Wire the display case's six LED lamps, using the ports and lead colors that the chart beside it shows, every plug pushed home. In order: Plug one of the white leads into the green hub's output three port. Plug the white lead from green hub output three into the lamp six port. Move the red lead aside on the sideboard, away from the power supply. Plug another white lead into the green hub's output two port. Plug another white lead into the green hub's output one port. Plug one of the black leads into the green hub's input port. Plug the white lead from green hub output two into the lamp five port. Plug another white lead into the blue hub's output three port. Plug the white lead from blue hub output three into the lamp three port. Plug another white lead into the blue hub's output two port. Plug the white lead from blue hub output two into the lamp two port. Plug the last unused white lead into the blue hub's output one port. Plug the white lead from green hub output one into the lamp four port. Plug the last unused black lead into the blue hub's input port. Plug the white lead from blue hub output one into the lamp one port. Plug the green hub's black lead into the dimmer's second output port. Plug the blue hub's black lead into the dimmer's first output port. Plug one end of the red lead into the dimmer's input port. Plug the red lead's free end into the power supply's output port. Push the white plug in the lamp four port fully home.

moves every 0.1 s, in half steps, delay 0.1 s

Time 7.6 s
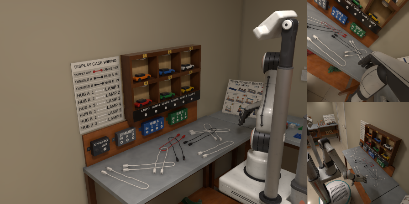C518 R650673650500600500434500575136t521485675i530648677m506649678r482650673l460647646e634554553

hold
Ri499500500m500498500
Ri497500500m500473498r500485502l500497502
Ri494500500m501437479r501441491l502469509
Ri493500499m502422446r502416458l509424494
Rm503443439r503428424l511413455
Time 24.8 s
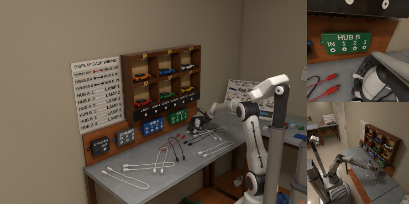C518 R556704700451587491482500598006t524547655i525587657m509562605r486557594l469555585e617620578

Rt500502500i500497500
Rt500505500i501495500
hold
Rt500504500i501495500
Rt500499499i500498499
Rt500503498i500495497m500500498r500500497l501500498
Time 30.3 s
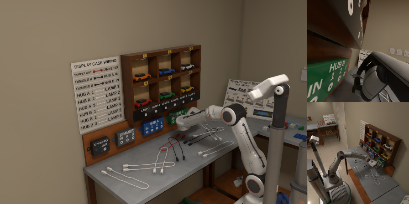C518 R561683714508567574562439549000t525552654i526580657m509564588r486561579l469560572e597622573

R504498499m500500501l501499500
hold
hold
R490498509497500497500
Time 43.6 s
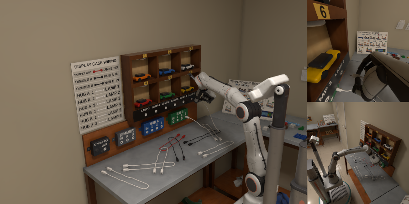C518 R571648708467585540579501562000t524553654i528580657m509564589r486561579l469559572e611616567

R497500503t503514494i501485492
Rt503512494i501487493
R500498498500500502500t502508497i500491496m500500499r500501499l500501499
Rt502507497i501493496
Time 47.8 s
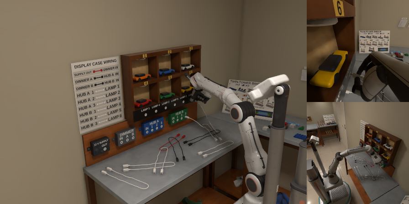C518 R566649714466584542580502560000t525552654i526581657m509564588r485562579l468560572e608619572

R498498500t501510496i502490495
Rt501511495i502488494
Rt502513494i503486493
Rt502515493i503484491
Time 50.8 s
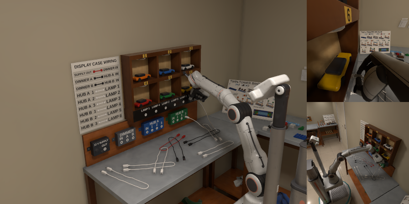C518 R564647716466584543580503560000t521554653i525582658m509564589r485562579l468560572e605621576

R499496496t499500500i500499500l500500501
R499496494t500499500i500501500l500500501
Rt500498500i500502500l501500500
Rt501497500i500501499l501500500
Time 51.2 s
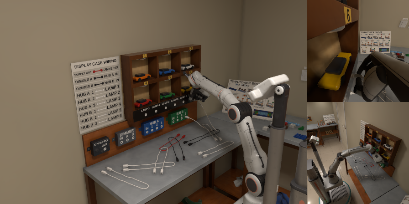C518 R563647716466584543580502560001t521553653i525585659m509564589r485562579l468560572e606621575

R500498498t500497500i500501499
Rt500499500
R503498497
R508498492500496498500
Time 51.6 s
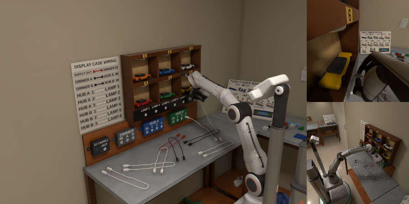C518 R563647716466584542580502560004t521551653i525587658m509564589r485562579l468560572e606621575

R514498488499492496500
R515498486497492497500
R515500486497492497500t500499500m500499503r500499502l501499502
R515500486497490497500t502498501i500500499m500499508r501495505l501497506
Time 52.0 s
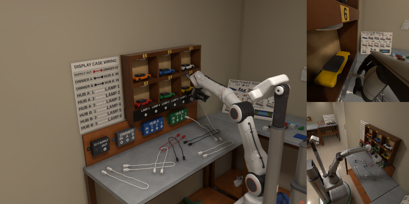C518 R566647713466585539576501565003t521551653i525586658m509564590r485562579l468560572e608619572

R514502488497492497500i500499499m500499508r501497508l501498505
R510498491t502498501m500500509r500499505l501498507
Rt502499501m500501505r500499509l500500504
Rm500500503l500500502
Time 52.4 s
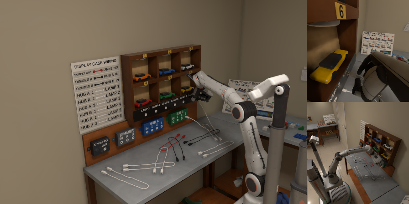C518 R568647712466586537574501568005t523549654i525586657m509563600r486558588l469557580e610618570

Rm500500503r500499506l501500502
Rt500502500i500497500m500499505l501498504
Rt500505500i501495500
Ri501495500
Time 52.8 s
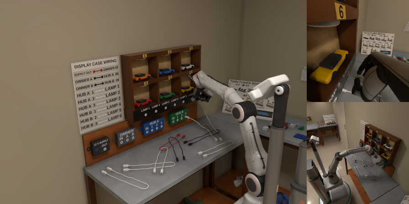C518 R568647712466586537574501567002t524550654i525584657m509562604r486557594l469555584e610618571

Ri501494500
Rt500503500i500495500
Ri500498500
Rt500503500i500500499
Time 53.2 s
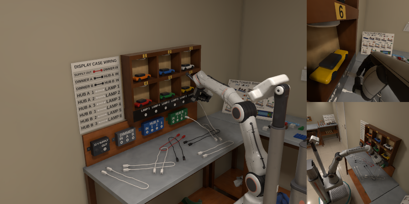C518 R568647712466586537574501567000t524554655i526579658m509562605r486557594l469555585e610618571

Rt501501499i501496498
Rt501506496i502490495m500500496r500501496l501501497
Rt502510494i503486493r500500496l501501496
Rt502512493i503486492m500500495r500500496
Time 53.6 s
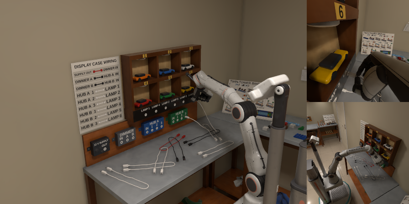C518 R568647712466586537574501567000t525554655i527579657m509562602r486558591l470556582e610618571

Rt501513493i502486492m500500495r500500496l501501496
Rt501513493r500500496
Rm500500496r500501496l501501497
Rm500500496r500501496l500501497
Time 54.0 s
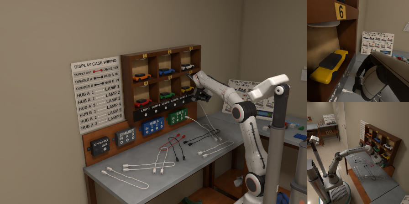C518 R568647712466586537574501567000t524554654i526579658m509562597r486557586l470557578e610618571

hold
Rt502512494m500500496r499501496l500501497
Ri503485491m500500496r499501496l500501497
hold
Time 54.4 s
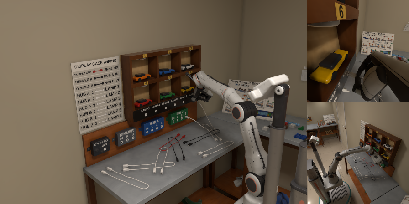C518 R568647712466586537574501567000t524554654i526579658m509562592r486559582l469558574e610618571

Rm500501497r500502498l500501498
hold
hold
R500496500
R499494502
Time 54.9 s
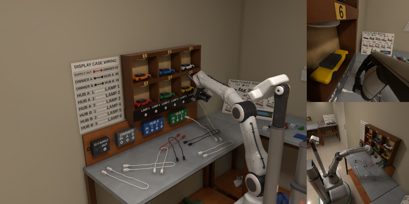C518 R568647712466586537574501567000t524555654i526579658m509563589r486560580l469559572e610618571

R495494503
R493494504
hold
hold
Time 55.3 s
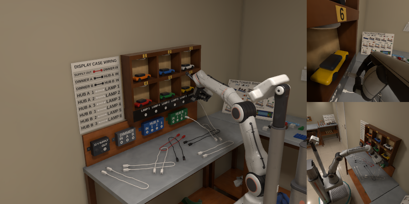C518 R568647712466586537574501567000t523555654i526579658m509563589r486560580l469559572e609618572

hold
R495496503
R491498506
R489498507
R489498507
hold
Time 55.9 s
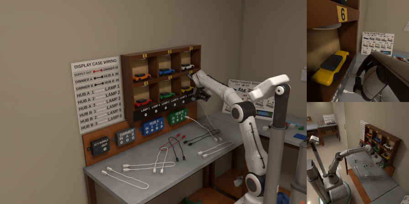C518 R567647713466586537574501567000t522555653i526579658m509563589r486560580l469559572e609619572

hold
R496500501t502506498i502492496
R499500496t500501500i500499500
Rt500499500i500501500
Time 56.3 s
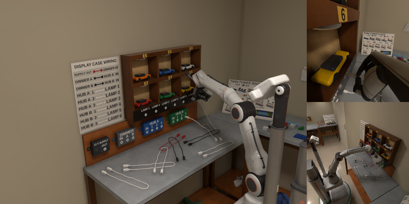C518 R567647713466586537574501567000t523555654i526580658m509563589r486560580l469559572e609618572

Rt500498500i500502500
Rt500497500i500503500
Rt500496500i500503500
Rt501494500i499507499m500499506r500499502l501497503
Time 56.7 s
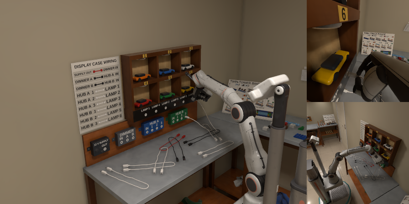C518 R567647713466586537574501567000t522552654i526583658m509563589r486560580l469559572e609618572

Ri499507498m500498510r500497509l501496505
Rt501497501m500497511l501497508
Rt501499501i500500499m499500509r500499505
R505496495t501501501i500497500m499501507r500500507l501500507
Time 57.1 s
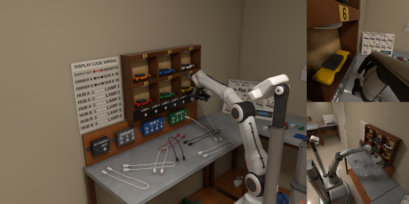C518 R567647713466586537574501567007t524547654i525589656m509561601r486557588l470556580e609618572

R518482481t501503500i500499500r500500505
R530466462500496498500t501507498i501496498m500500499r500500502l500500501
R514462433498476490500t500500499i500499500m500500501r500500501l500500501
R484472411496454483500t501502498i501495498m500500499r500500499l500500499
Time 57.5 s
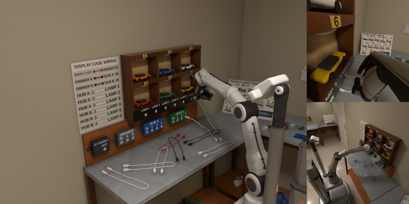C518 R571642705466588534568499573001t525552653i525586655m509561603r486557592l470556583e613615564

R458498405491442482500t500505497i501492497m500500496r500500496l501501497
R443530411488436484500t501508497i502491496
R436558423485436489500t499498502i499502502m500500503r500500502l500500502
R436574431484436492500t500493504m500500503r500500503l500500503
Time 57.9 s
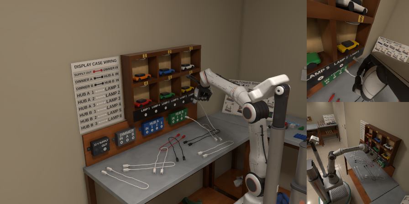C518 R559647684467594512529498596000t525556651i527580653m509561600r486557589l470556581e618611552

R433586438483438496500t499493503m500500503
R433590445484440500500i500501501m500501502r500500502l500500501
R433590453486442501500t500499500
R430590460490442502500
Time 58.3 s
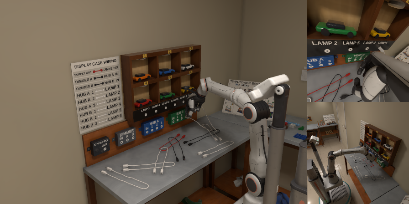C518 R545667671471595487483509598003t524549654i525585657m509562605r486557594l469556584e617611554

R427586464495442505500
R424580469498444507500
R423574472502444508500
R424566476506448509500
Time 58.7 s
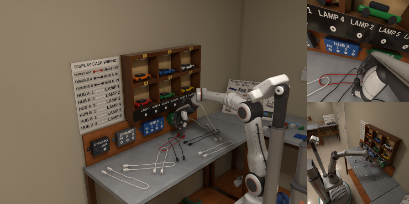C518 R529684663479594474443509581004t525549654i526585657m509562605r486557594l469556584e612614563

R436552481508456508500
R447544484508464508500
R462530489506474507500
R473522492505482505500
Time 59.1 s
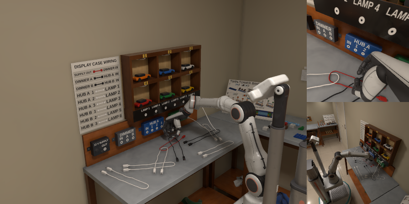C518 R517694659483595475422503562004t525549654i526585657m509562605r486557594l469556584e607618570

R487510497503492505500
R496504499
hold
hold
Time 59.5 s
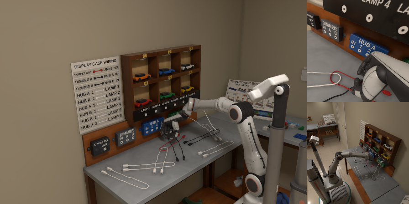C518 R515696659482595475419500559004t525549654i526585657m509562605r486557594l469556584e606618570

R502498500500500500500
hold
R496504493495500503500
R485514483486502512500
R478524477479502515500
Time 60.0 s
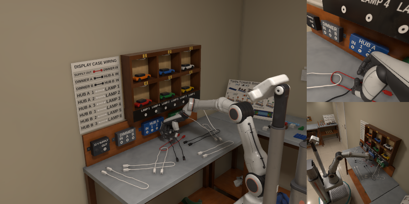C518 R513697657478593471420500560004t525549654i526585657m509562605r486557594l469556584e606619571

R475528475477502516500
R481526480483502515500
R493522489492502508500
R501518498
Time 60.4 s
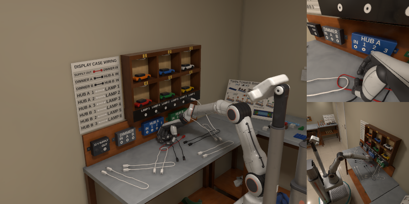C518 R509703653470587460420500560004t525549654i526585657m509562605r486557594l469556584e604621575

R502514500
R502506500
hold
hold
hold
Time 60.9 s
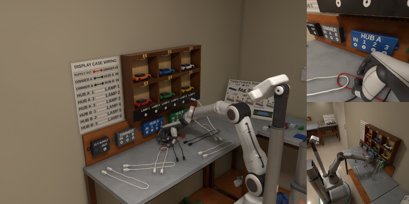C518 R509705653470586460420500561004t525549654i526585657m509562605r486557594l469556584e604621575

Rt500503500i500497500
Rt499505500i500495500
Ri500495500
Rt499504500i500495500
Rt500503500i501495500
Rt500503500i501495500
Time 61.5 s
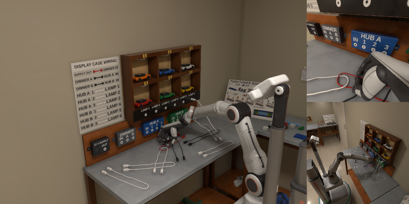C518 R509705653470587460420500561000t525553655i526579657m509562605r486557594l469556584e604621575

Rt500504500i501495500
Ri500495499
Rt499504500i500495499
Rt499504500i500495499
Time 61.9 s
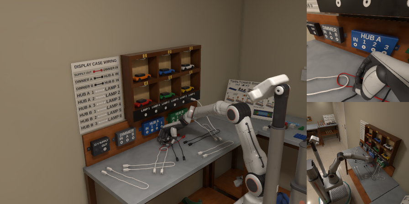C518 R509705653470587460420500561000t525556655i526575657m509562605r486557594l469556584e604621575

Rt499500499i500499499
Rt500504498i501495497m500500499r500500498l501500499
Rt501508496i502492495m500499495r500500496l501500496
Rt501510495i502490494r500500496
R500498498m500500495r500500496l501501496
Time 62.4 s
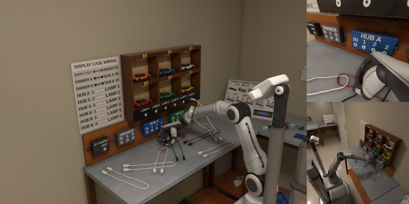C518 R509705653470587460420500561000t525556655i527574657m509562602r486557591l470556582e604621575

Rm500500495r500500496l501501496
Rr500500496
Rt500507497i501493496m500500496r499501496l500501497
Rt500505498i501495497m500500496r499501496l500501497
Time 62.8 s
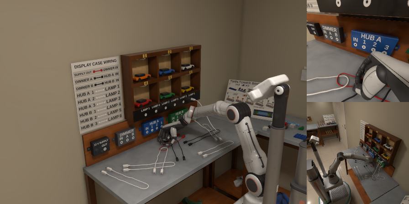C518 R509705653470587460420500561000t525556655i527574657m509561597r486557586l470557578e604621575

R502494500
R505474497t499500499i500501499m500500501r500500501l501499500
R516450496500504500500t499491500i499512499m499500507r500501505l501497504
R545444516499524496500t499484502i498517500m499500506r500499505l501497505
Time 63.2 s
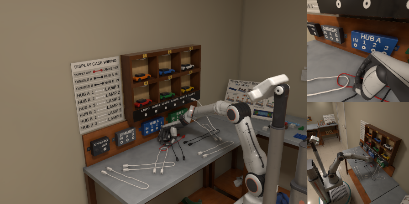C518 R509701652470586460421500561000t525555655i526575657m509561594r486557584l470557576e606619573

R574456541499544494500t500484502i498517500l500499507
R586472565499556494500t500491501m500500503r500500503
R586488580501560496500t500497499m500500503r500500503l500501504
R580500583501558498500m500500506r500500503
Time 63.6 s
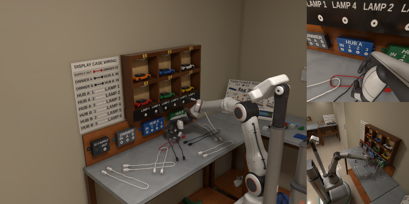C518 R524693664460587471446503584017t524539656i524593656m509561601r486557590l470555583e613615565

R574506581504554499500t500500499r500500503
R561510571504546501500
R547510558504538501500
R536512545504528499500
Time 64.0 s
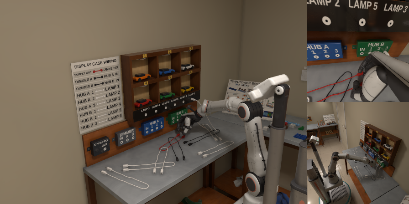C518 R538694682451586488480502598017t524539655i524594657m509561606r486557593l470556584e615614564

R524508529504518499500
R512504514504510499500
R505502503
hold
